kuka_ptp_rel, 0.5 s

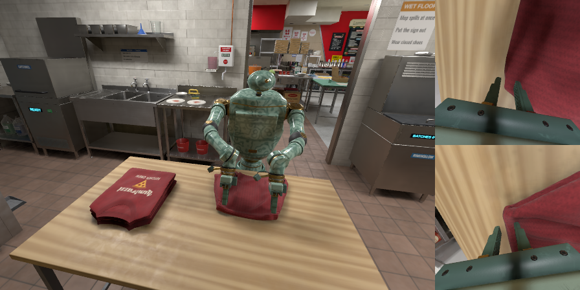R joints 94 8 -83 44 -138 80 107, 746 -110 855, 41 0 -91, -91 1 -41, 28. L joints 87 2 -61 38 70 -88 -32, 749 102 852, 41 1 -91, -91 1 -41, 28. Torso joints 232. Base. Camera 1431 -27 1467, -89 -16 -43, -19 98 2

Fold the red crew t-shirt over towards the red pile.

R: PTP_REL {A1 6.39, A2 -1.62, A3 -0.52, A4 -4.94, A5 4.46, A6 9.73, A7 -9.00}
R: GRIP(31.3)
L: PTP_REL {A1 6.14, A2 -2.57, A3 4.15, A4 -6.49, A5 6.31, A6 -10.05, A7 -1.29}
L: GRIP(31.2)
